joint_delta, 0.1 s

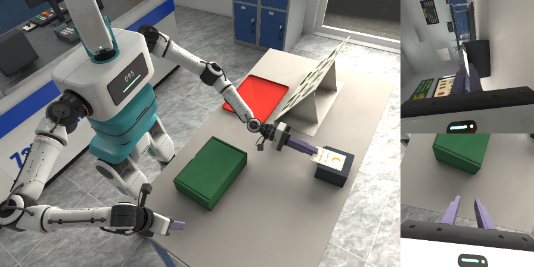R joints 57 73 -60 103 99 -71 -68, 462 -304 920, 16 42 -89, 98 0 17, 40. L joints 52 20 -76 45 -58 -28 38, 793 208 859, 99 -5 -14, -14 1 -99, 10. Torso joints 381. Base. Camera 814 -559 1818, -39 53 -75, 88 47 -12

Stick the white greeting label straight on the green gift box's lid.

L500500500500500500500497 B500500500
